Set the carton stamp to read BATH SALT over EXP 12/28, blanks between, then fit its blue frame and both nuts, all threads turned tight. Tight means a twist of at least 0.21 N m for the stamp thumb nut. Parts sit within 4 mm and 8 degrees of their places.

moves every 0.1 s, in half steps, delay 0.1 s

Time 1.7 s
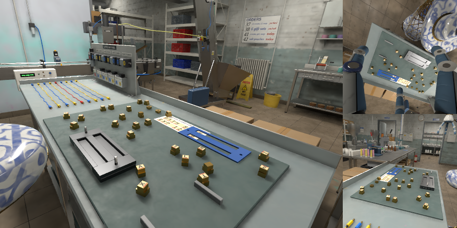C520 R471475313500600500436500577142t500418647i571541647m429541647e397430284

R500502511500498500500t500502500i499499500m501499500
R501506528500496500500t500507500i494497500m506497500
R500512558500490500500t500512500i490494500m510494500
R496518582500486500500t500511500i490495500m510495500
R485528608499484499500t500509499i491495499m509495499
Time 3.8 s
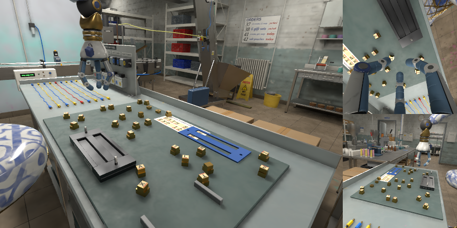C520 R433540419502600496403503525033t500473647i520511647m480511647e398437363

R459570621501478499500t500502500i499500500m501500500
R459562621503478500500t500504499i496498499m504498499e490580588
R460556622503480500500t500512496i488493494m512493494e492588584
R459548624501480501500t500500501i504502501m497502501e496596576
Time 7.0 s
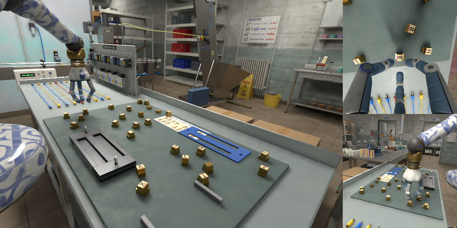C520 R396564461506599491400505493030t500477647i520511646m480511646e385470392

R500500500
R500508500
R501518499
R501532499
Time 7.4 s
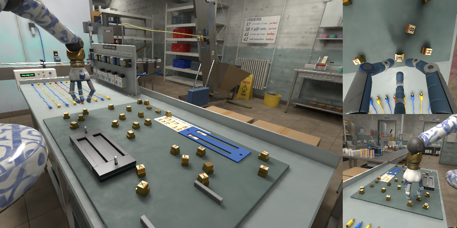C520 R396565461506599491400505493030t500477647i520511646m480511646e385470392

R501544499500502500500
R501542499e492524511
R501530499t500503500i498499500m502499500
R500518500t500505500i496498500m504498500
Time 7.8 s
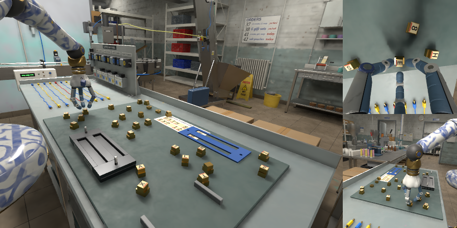C520 R397573461506599491400505494030t500477647i520511646m480511646e384475394

R500510500t500505500
Rt500505500i496497500m504497500
Rt500501500i496497500m504497500
R500500500t500503499i497498499m503498499
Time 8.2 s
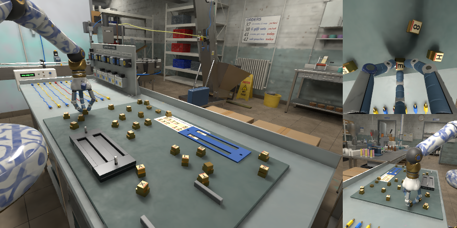C520 R397575461506599491400505494020t500482647i516509647m485509647e384475394

Rt500506497i493496496m506497497
R501498499t500510495i490494494m509495494
R501484499t500509496
R501464499t500509496i491492495m507496496
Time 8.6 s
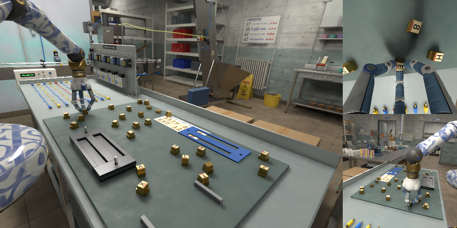C520 R397575461506599491400505494015t500483646i514510646m489506644e384475394

R504442493500508500500t500506498i495494497m502499499
R508430480503522500500
R516444460504544498500t500507497i494493496m504498498
R523470442507564498500t500508497i493492496m505497498
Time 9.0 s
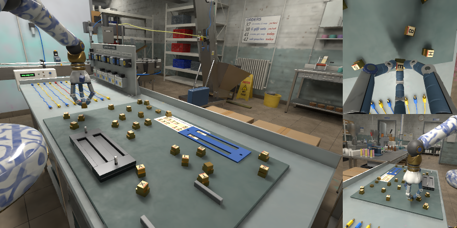C520 R398564458505600492400505505015t500483647i514510646m489507644e384464389

R532490426507582498500t500509496i492491495m506496497e486442456
R538496414507596498500e485444455
R539498407506602500500e488448455
R539498407506602503500e493452455
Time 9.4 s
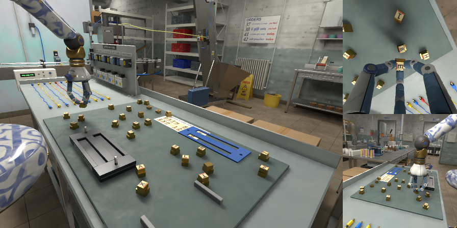C520 R405561442502600496421504562014t500484646i514509646m489506644e382452380

R539498407506602503500
R539498407503602503500
R539498407502602504500
R538500409500602506500e501472467
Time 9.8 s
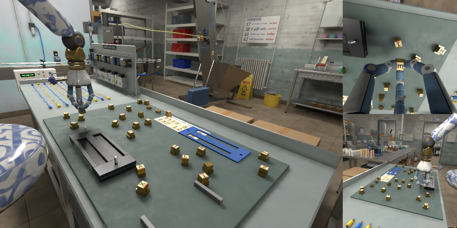C520 R413561423498600500484500599014t500484646i514509646m489506644e383444371

R538500409500602506500i491490495m505497498e502476472
R539502407500602506500e508478472
R539504407499600507500e515480476
R538506409497598509500e518484481
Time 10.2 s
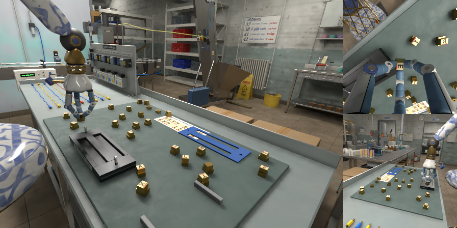C520 R421562404494600504554500584014t500484647i514509646m490506645e385439364

R534506419497592509500e520490488
R530506429497578509500e517494494
R522504449497556506500e513498498
R514502469497534503500
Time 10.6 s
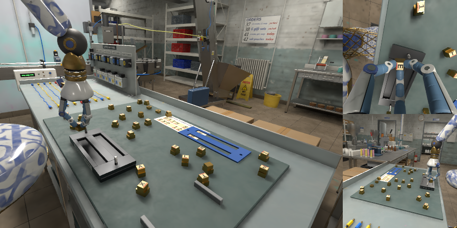C520 R428563388491599507593506537014t500483647i514509646m490506645e388436362

R505500486499516501500
R501500496
hold
Ri491490494m504496498
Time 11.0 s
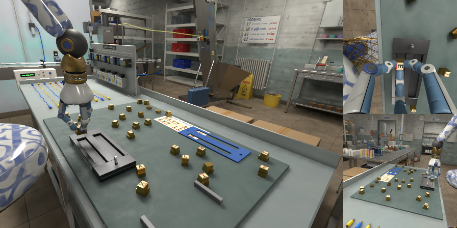C520 R429563386491599507596507526014t500483647i514509646m490506645e389436362

R500500500
R501508501501500501500
R503516506503500503500
R503522506
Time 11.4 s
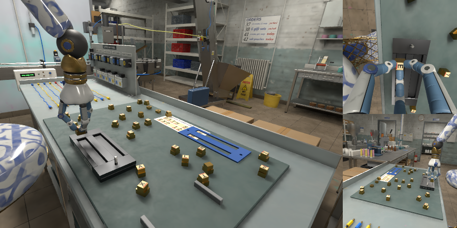C520 R429565386490599508596507527014t500483647i514509646m489506645e390437364

R500524503
R497522500
R497520500
R499516501i492489494m503497498
